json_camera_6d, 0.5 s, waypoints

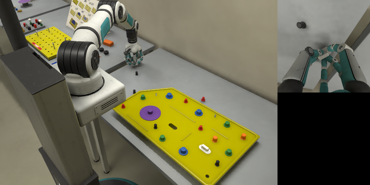R -31 -203 1646, 5 77 64, -18 -62 76, 13, tips 0 -14 146, 28 -8 147, 7 10 144, -9 15 147, -27 -10 147. Base. Camera 885, -6 -77 -64
{"arm": {"position": [-0.031, -0.203, 1.646], "rotation": [-0.982, 0.155, -0.106, -0.180, -0.620, 0.764], "gripper": 0.013, "thumb": [0.000, -0.014, 0.146], "index": [0.028, -0.008, 0.147], "middle": [0.007, 0.010, 0.144], "ring": [-0.009, 0.015, 0.147], "little": [-0.027, -0.010, 0.147]}, "base": [0.000, 0.000, 0.000]}

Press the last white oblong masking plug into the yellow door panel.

{"arm": {"position": [-0.018, -0.228, 1.555], "rotation": [-0.996, 0.091, -0.021, -0.074, -0.635, 0.769], "gripper": 0.000, "thumb": [0.000, -0.008, 0.142], "index": [0.016, -0.005, 0.142], "middle": [0.004, 0.005, 0.141], "ring": [-0.003, 0.003, 0.140], "little": [-0.016, -0.005, 0.142]}, "base": [0.000, 0.000, 0.000]}
